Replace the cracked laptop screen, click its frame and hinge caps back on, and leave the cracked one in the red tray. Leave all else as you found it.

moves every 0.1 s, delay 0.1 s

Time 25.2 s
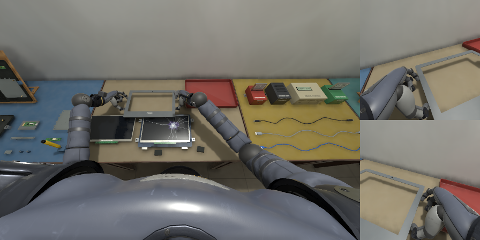C562 R493650363451587500501501600043t516507619i516588621m506544574r490540566l478539560e567618275 L416649363549587500500500400043t516492619i516412621m506456574r490460566l479461559e403618261 E505562

R470503536t504502500e468477532 L482506538t503499500
R479514523t503502500i502496500e480482523 L490515525t503499500
R489522509e491490512 L499523510
R495517501t502501499e498495505 L503519502t503499500
R498507498t501501499i501496500e502497503 L501510500t502499499
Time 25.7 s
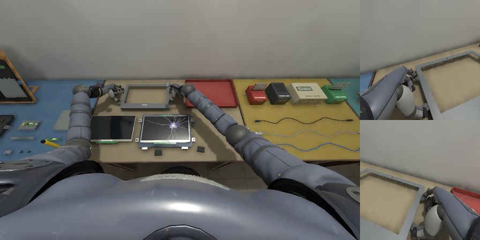C562 R483655378451587500500501600043t515508620i516588621m506544574r490540566l478539560e555608289 L407654378550587500500500400043t514492620i515413621m506456574r490460566l479461559e403612278 E505562

R504502498 L494504500i502503500
R509500500 L489501500
R509500500t500498501i500500501 L490499500500500500500t500501501i500499500
Ri499502500 Lt499502501i499498500
Rt499498501i498503500 Lt499502501
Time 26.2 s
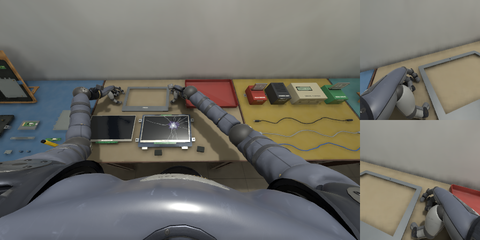C562 R486659379450587500500500600040t516509619i516584621m506544574r490540566l478539560e558608290 L403658379550587500500500400041t516491619i517415621m506456574r490460566l479461559e403611280 E505562

Li499499500
Lt500501500i499499500
Rt499499500i500501500
hold
R500500499
Rt499499500
hold
Rt500499500
hold
R501495499t500505494i501492487 L501495499t500495494i501508487
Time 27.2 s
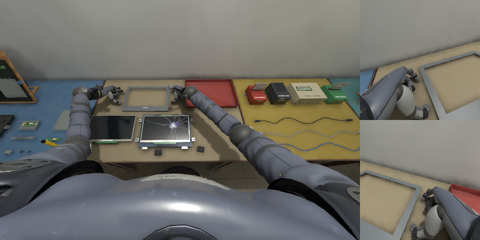C562 R486658379450587500500500600044t515507620i515587621m506544574r490540566l478539560e559608290 L403658379550587500500500400044t515494620i515413621m506456574r490460566l479461559e403611280 E505562

R503487497501499499500t501511487i501489488 L503486497501502501500t501489487i501510488
R506484492503496496500t502522495i502482498m500500498r500500499l500500499 L510484491503505505500t501485496i501511499m500500499r500499499l500500499
R511489484505492492500t500499498i500501498m500499500r499500500l501500500 L521489484505508508500t500501498i500500498m500500501r500499500l500500501
R514494478506489489500t500498496i500501496m500500501r500500501 L529495479506510510500t500500496i500501496m500500501l500500501
R515497477507488489500t500493494i500505494m500500501r500500501 L531496477507511511500t500503494i500498494r500500501
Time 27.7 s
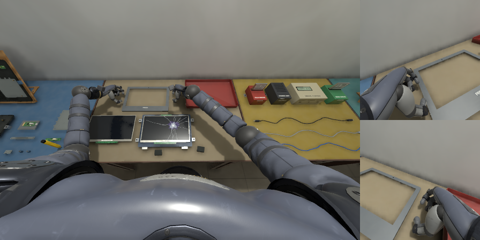C562 R489653375456590501494496600021t516522613i516572613m506544573r490540566l479539559e565609288 L407653375544590500493504400027t516482613i516424614m506456574r490459565l479461559e402613274 E505562

R515498477507488489500t500500496i500501498 L532497477507512512500t500499496i500500498
R514498477507488488500t500509497i501491497m500500499r500500499l500500499 L531498477506512512500t501491497i502509497m500500498r500500499l500500499
R514497477506488488500t501521494i503480492m500500497r500500497l500500497e525496495 L531498477506512511500t502480494i504520492m500500497r500500497l500500497
R515497476506489489500t500499500i500502501m500500501r500500499l500499500e525495495 L531497477507512511500t500501499i499498500m500501500r500501500l501500500
R515497477507489489500i498510503m500500501r500500501l500500501 L531497477507511511500t499508501i498490503m500500501r500500501l500500501
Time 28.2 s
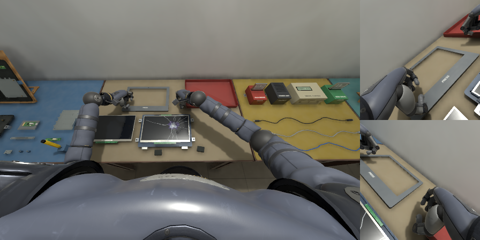C562 R498652361479598506467487594009t516530604i518563603m506543572r490540565l479539558e578609284 L425652361521598506467513407010t517471604i519437603m506456573r490459564l479461558e402618259 E505562

R515498477507488489500 L531498477506511511500e505505480
R515498477506488488500 L531498477506512511500e505504481
R514498477506488488500i500501500 L531498477506512511500
R513499477506489490500t500496501i500503501 L528499476506511511500t500504502i500497502
R511500476505491491500 L523500476505509509500
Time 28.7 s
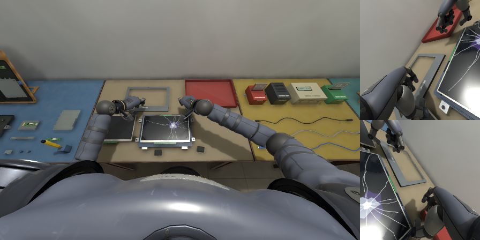C562 R507651348498599517445485582027t516518607i516576608m506543574r490540566l479539560e590606280 L441651348502599517444515418028t516482606i516424608m506456574r490460566l479461560e404620248 E505562

R508501475504494493500 L517501476504506506500
R505503475502497496500 L510503475502504503500
R502504475501498499500 L505504475
R500505475 L502505475
R499504481 L501504481500500500500
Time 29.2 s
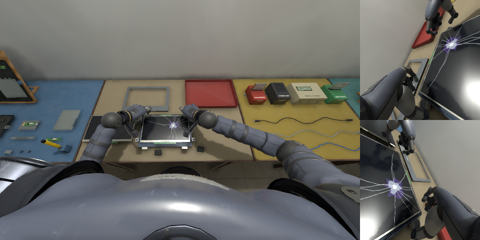C562 R510652334504597522437486576032t516514608i516579608m506543574r490540566l479539560e597607273 L448652335496597522436514424032t516486608i516421609m506456574r490460566l479461560e404620236 E505562

R500502491 L500502491
Li499500500
hold
hold
R499507500 L500508499
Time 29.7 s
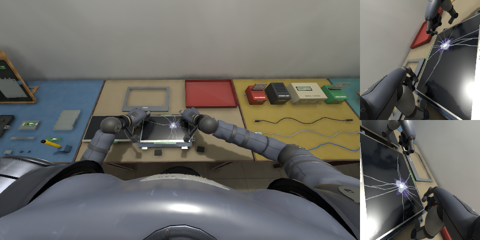C562 R510653331504597522437486576032t516514608i516579608m506543574r490540566l479539560e598608269 L448653331496597522436514424032t516486608i515421609m506456574r490460566l479461560e403619230 E505562

R499513499 L501514499e506503497
R498510499499500500500 L503510500
R496504500e496500504 L505503500
R494502501t500500501 L506502500499500500500
R494501501499500501500 L505501501498500499500
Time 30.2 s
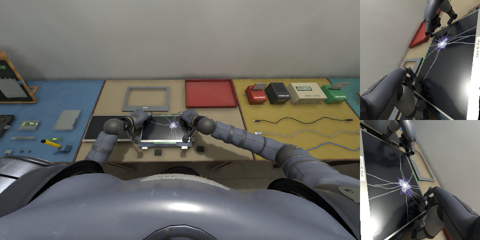C562 R509656331504598521437486576032t515514607i516579608m506543574r490540566l479539560e596609270 L449656331495597522436514424032t515486608i515421609m506456574r490460566l479461560e405620230 E505562

R496500500494499505500 L503499501494501495500t501500501
R497498501489499509500t503500501 L503497501490502491500t502499500
R498494501491499508500 L502494501491501492500
R498491500495499505500t505501500 L502492501494500495500t504498499
L503493500
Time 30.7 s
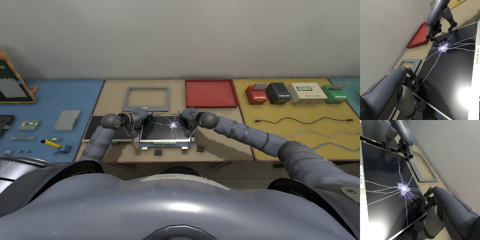C562 R508655330495599509436490576033t513513609i516579608m506543574r490540566l479539560e598606272 L450655330505599509436510424033t513487609i515421609m506456574r490460566l479461560e403619235 E505562

R497496499499500501500t505502499 Lt504498499
L503498499500500499500t505497499
Rt505503498
Lt506497499
R497498499t506503498
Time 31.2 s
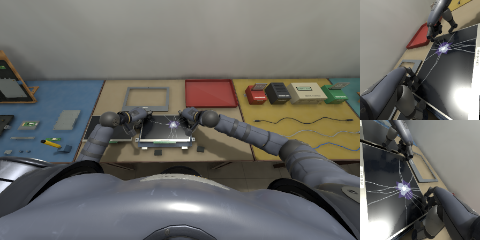C562 R508654330494600508436490576033t514513609i516579608m506543574r490540566l479539560e599605273 L450654331506600508435510424033t513486609i515421609m506456574r490460566l479461560e402619237 E505562

Lt506497498
Lt506497498
hold
Rt506503498 Lt506497499
R500493504500501501500 L508495504500499499500t507497499
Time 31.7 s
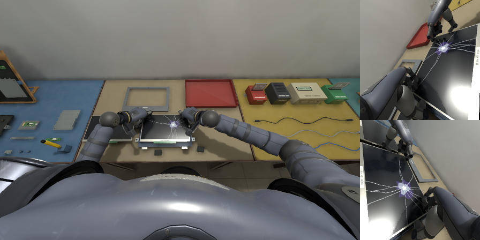C562 R508654330494600508436490576032t514514608i516579608m506543574r490540566l479539560e599605273 L450654331506600508435510424032t514486608i515421609m506456574r490460566l479461560e402619237 E505562

R509485512500502501500t507503498 L517486512500498499500
R518482519500504501500 L525482520500496499500
R524484524500505501500t507502499 L530484525500495500500
R528489528500505501500 L535490528500494500500
R532494532500506501500 L538495532500494499500
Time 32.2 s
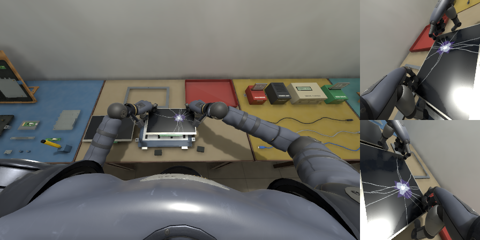C562 R519648340494600508440490580031t515515608i516579608m506543574r490540566l479539560e604600274 L459648340505600508439510421032t515486608i515421609m506456574r490460566l479461560e408622246 E505562

R534496534500507501500 L540497534500494499500e542510535
R536497535500507500500 L541498535500493499500t507497498
R536498535500506500500e507485507 L542498535500493499500e535500537
R536498535500506501500t506501499 L543498535500493500500e520493542
R535497535500507501500 L542498535501493500500t507498499e512487545
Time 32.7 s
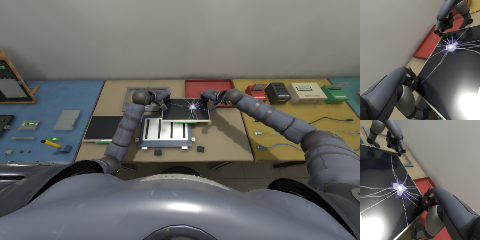C562 R540648358496600508449491586032t515515608i516579608m506543574r490540566l479539560e610592276 L479648359505600508448509415031t515484608i515421609m506456574r490460566l479461560e427626265 E505562

R534497536501507501500 L541498535501493499500e511483546
R534498536501507500500 L541497535500493499500t507499499e514480546
R535498535500507500500t507501500 L542497535500493499500e518477546
R535498536500507501500 L542498536501493499500t507499500e527477540
R534498536501507501500 L541498535501493499500e539478532
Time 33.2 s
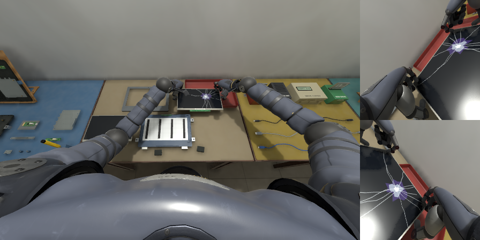C562 R563648377496600509460491591032t516514608i516579608m506543574r490540566l479539560e610586281 L500648378503600509459509409031t516485608i515421609m506456574r490460566l479461560e434616290 E505562

R534497536501507500500 L542497535501493499500
R535497536500507500500 L543497534501493499500t507499500e547470529
R526501527500506500500 L534500526501494499500e534471525
R509507514501504500500 L518505513501496499500t507499499e517484513
R497507504501503500500 L507506502501497499500e506496503
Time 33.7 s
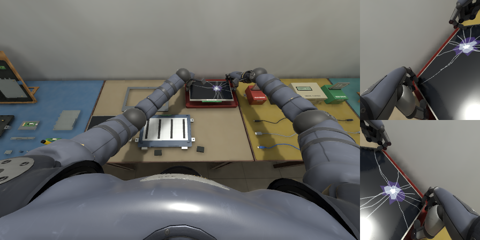C562 R581649393497600509470491595032t516514608i516579608m506543574r490540566l479539560e603584289 L517650395502600509468510406032t516486609i515421609m506456574r490460566l479461560e454602306 E505562

R494502500
R494499500t507502499
hold
Li500499499
hold
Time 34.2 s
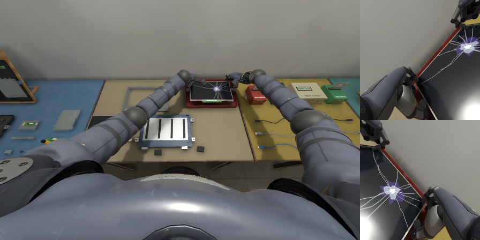C562 R582650394498599510471490595032t516515608i516579608m506543574r490540566l479539560e602585290 L517651395502599510470510405032t516485608i515421609m506456574r490460566l479461560e455601307 E505562

hold
hold
hold
Li500501501
R495501503 L505500500
R495506505 L505505503e504493505
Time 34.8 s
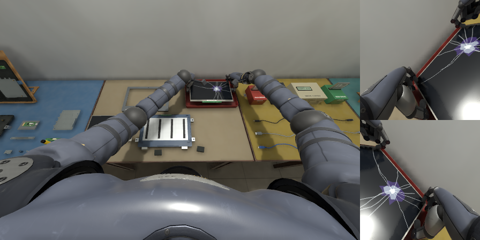C562 R582650394498600510471490595032t516515608i516579608m506543574r490540566l479539560e602585290 L517651395502599510470510405032t516485608i516420609m506456574r490460566l479461560e455601307 E505562

R494511506 L505510504t506500500e505490508
R494516504 L505514502e504492506
R495517502t507501499 L505515500e504495504
R496513501501500501500 L504511499501499498500e502498501
R498507500502502500500 L502505499502498499500e501499500
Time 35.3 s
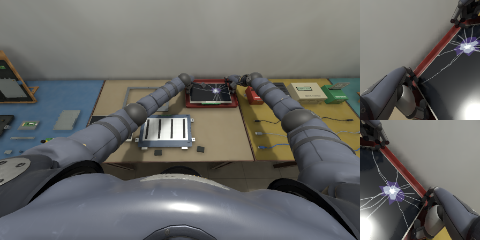C562 R582657395498600510471490595031t516515608i516579608m506543574r490540566l479539560e596587293 L517658396502599510470510405032t516486609i516421609m506456574r490460566l479461560e456598309 E505562

R500502500503504498500 L499500499502496502500e501499501
R502499501503506497500t505500500 L498498499502494503500t505499499
R503499501502507496500t503500500 L496498500502493503500e501498501
R503499501502506497500t501500500 L497499500502494503500e501497502
Rt499500500 Lt501500500
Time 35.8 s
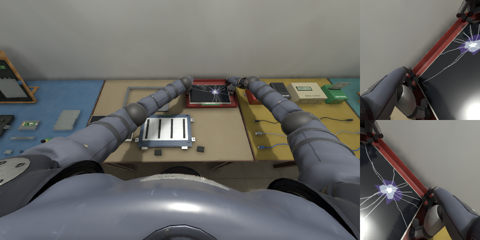C562 R584660396501599513477487596031t520515608i516579608m506543574r490540566l479539560e597588292 L516660396499599513475513404032t519485608i516421609m506456574r490460566l479461560e455598309 E505562

Rt498500500 L499499499t498500500
Rt497500500 Lt497500500
R500499500t497500500 Lt496500500
Rt497500500 L500500500
R500498500 L500499500
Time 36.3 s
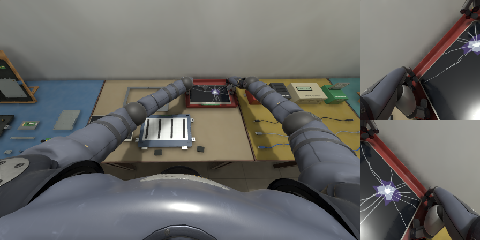C562 R585659396504599515480486597031t518515608i516579608m506543574r490540566l479539560e598588291 L515659396496599515479514403032t518485608i516421609m506456574r490460566l479461560e455598310 E505562

R500489500500499500500 L500489500t498501501
R498478500 L499478500500501500500
R486475495499498500500 L488475496498503500500
R473479488498497500500 L474479491496505500500
R458485483497497500500 L460485487494506500500
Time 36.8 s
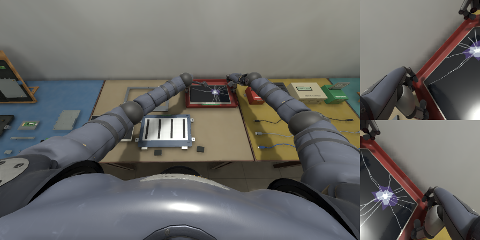C562 R582652395503599514478487597031t516515608i516579608m506543574r490540566l479539560e601586290 L513652396496599514477513404032t515486609i516421609m506456574r490460566l479461560e449597311 E505562

R448489479496497500500e502500498 L451489484493507500500e445500495
R444493477496496501500e497501501 L447492483493508500500e443497492
R444495477497496501500 L446496482492509499500e446495489
R443497477497496501500 L446497481493508499500e448494486
R443497477497496501500 L446497482494508499500
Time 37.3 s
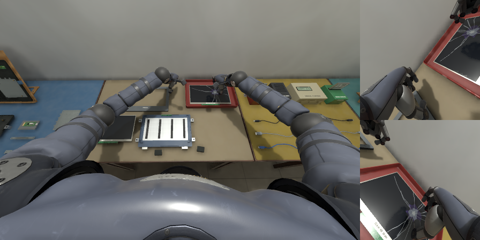C562 R555646384502600509472492596031t516515608i516579608m506543574r490540566l479539560e602587289 L487647387497600502464501407032t515486609i516421609m506456574r490460566l479461560e421597307 E505562

R443498477497496501500 L446499482495508499500
R443499477498496501500 L446499482496508498500
R444500477499496501500 L446499481497508498500
R444500476499497501500e475509508 L447499481499508498500
R444500476500497500500 L447500481500508498500
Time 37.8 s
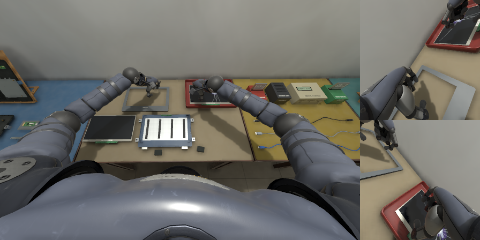C562 R523645372500600505465495594031t516515608i516579608m506543574r490540566l479539560e592593292 L457645377499600495450495414032t515486609i516421609m506456574r490460566l479461560e395592296 E505562

R444500477501496500500 L447501481500507498500
R443502476501496501500 L447502481502507498500
R444502476502496501500 L447503480503508498500
R444503475502496500500e463509503 L447503480504508498500
R444504476503496500500e461507503 L447503480505508498500
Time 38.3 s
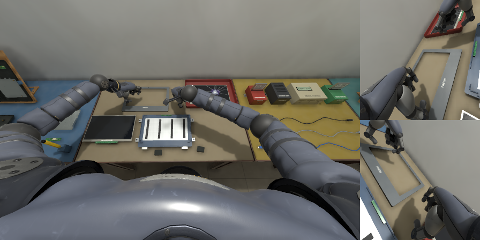C562 R491646359499600506459494591031t516515608i516579608m506543574r490540566l479539560e574599295 L428646367502600498438500422032t515486609i516421609m506456574r490460566l479461560e376583280 E505562

R444505477503496500500e459508499 L447505480506508498500
R444507476503497500500e457507497 L447507480507508499500
R445509476504497500500e457498501 L448509480507508499500
R448510477504496500500e459496500 L451510482507508499500
R467506486 L468507489505506499500
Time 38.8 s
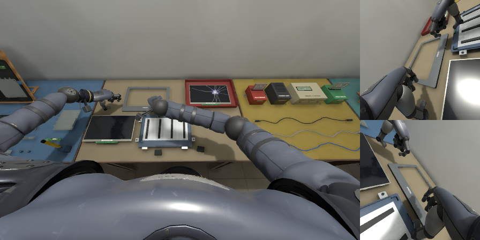C562 R463649347499599511454489588031t516515608i516579608m506543574r490540566l479539560e551602296 L401649358505600508428509431032t515486609i516421609m506456574r490460566l479461560e367575265 E505562

R489502495 L489502496
R501500500500500501500
hold
hold
hold
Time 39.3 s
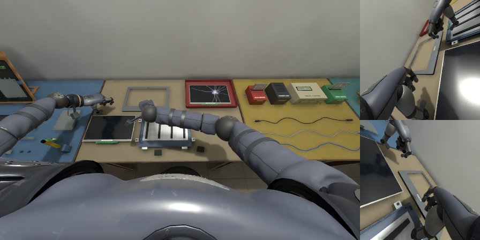C562 R451651343498599514451487586031t516515608i516579608m506543574r490540566l479539560e543602295 L390651354507599513424514437032t515486609i516421609m506456574r490460566l479461560e366575263 E505562

L499501499
hold
hold
hold
hold
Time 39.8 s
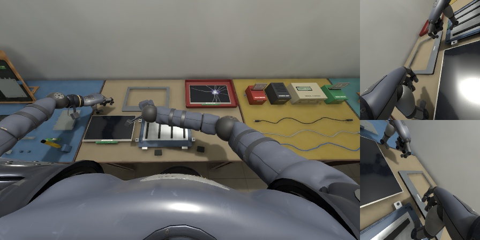C562 R451651343498599514451487586031t516515608i516579608m506543574r490540566l479539560e544602295 L390651354507599513424514437032t515486609i516421609m506456574r490460566l479461560e367575263 E505562

B500500501
B500500510
B500500527
L499500499 B500500544
R497499499 L498500498 B500500551
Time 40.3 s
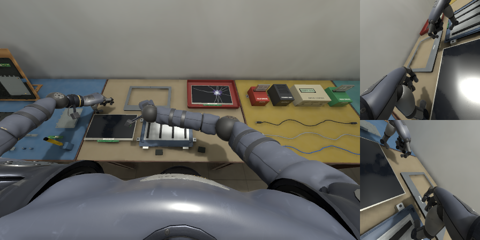C562 R451651343498599514451487586031t516515608i516579608m506543574r490540566l479539560e543602295 L390651354507599513424513437032t515486609i516421609m506456574r490460566l479461560e366575262 E505562

L498500498 B500500547
B500500534
R503500500 L502499501 B500500515
R504500501 L504499502
hold
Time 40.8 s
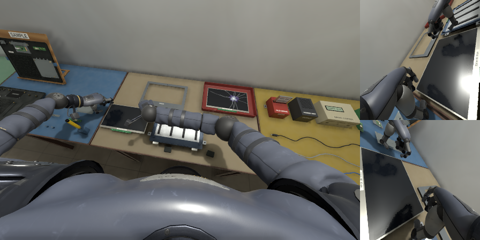C562 R451651343498599514451487586031t516515608i516579608m506543574r490540566l479539560e544602296 L390651354508599513424514437032t515486609i516421609m506456574r490460566l479461560e367575263 E505562

hold
hold
L499500499
hold
hold
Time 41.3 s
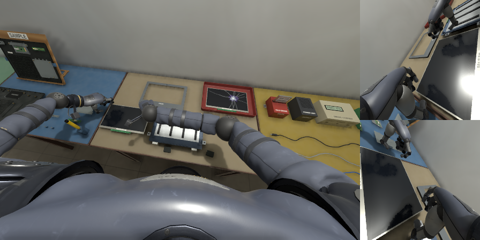C562 R452651343498599514451487586031t516515608i516579608m506543574r490540566l479539560e544602296 L390651354507599513424514437032t515486609i516421609m506456574r490460566l479461560e367575263 E505562

R500508500 L500507500
R498515500 L500514500
R497515499 L501515500
R496511499 L502512500
R496506500 L504506500
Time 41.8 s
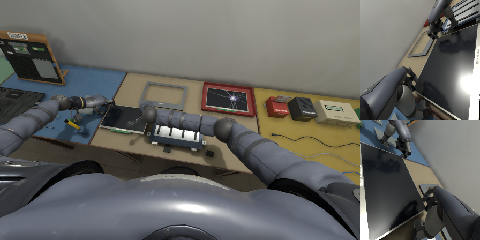C562 R451656343498599514451487586031t516515608i516579608m506543574r490540566l479539560e542603294 L390656354507599513424514437032t515486609i516421609m506456574r490460566l479461560e368579263 E505562

R495501501 L505501499
R496499501499500501500 L505498499499500500500
R495496501498499502500t501500500 L505497499497500500500t502499499
R496491500497499502500 L505492500496500499500
R498486500497500502500t503501500 L506487500495500499500t504498498
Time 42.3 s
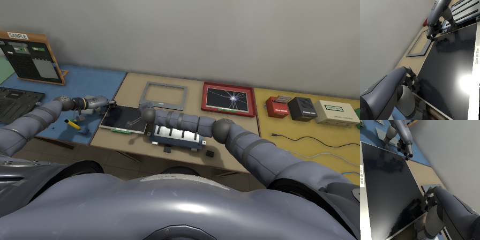C562 R449657343497599512451488586033t513514609i516579608m506543574r490540566l479539560e540603294 L391657353507599511424512437034t513487609i516421609m506456574r490460566l479461560e369579264 E505562

R503482499498500502500t504501499e508494507 L510484498t505497498
R511482497t505502499i499500501e516492511 L517484496499500499500t506497498
R527488493t506502499e531496508 L533490493
R542495491t507503498 L549496490t506497498i500499499
R549498490 L556499489t507497498
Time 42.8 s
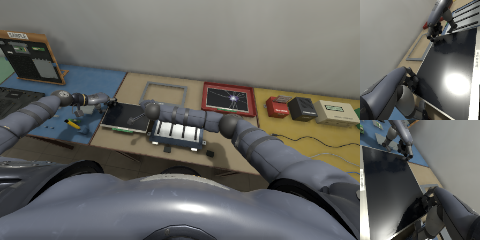C562 R456651342495599510450489586034t512513609i515579609m506543574r490540566l479539560e550601297 L398650352507599507423510437033t513486608i516421609m506456574r490460566l479461560e367574264 E505562

R549498489t508503498 L557500489
R548498489t508503498e549499492 L557499489
R548498489t508504498e548495491 L557499489t507498499i500500501
R548498489t508504497i500500499e547494487 L557500488
R548498489t508504497e546493484 L557499488t508497498
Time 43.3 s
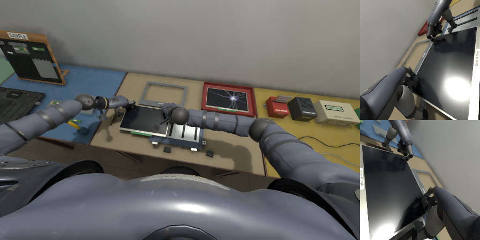C562 R481651337495599510450489586033t514513609i515579609m506543574r490540566l479539560e578601292 L423650347507600507423510437033t514486608i516420608m506456574r490460566l479461560e367575265 E505562

R548498489e544490482 L558499489t508497498
R547498489499501501500t508503498 L558499489
R546498489 L558499488
R545498489 L556499488i500501500
R540499491t509503498i500500501 L551499490t508496498
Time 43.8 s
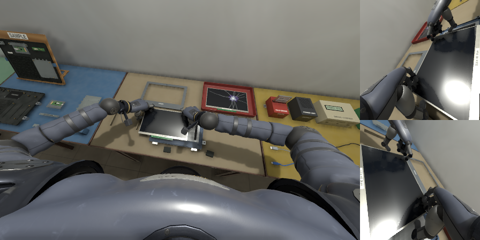C562 R512651330495599509451490586032t514514608i516579608m506543574r490540566l479539560e603595280 L454651340507600507423510437033t515486609i516420609m506456574r490460566l479461560e375588270 E505562

R532501493e525485482 L543501492
R516504495 L527505494
R501506498 L513508496
R494504499
L506501498t508496498
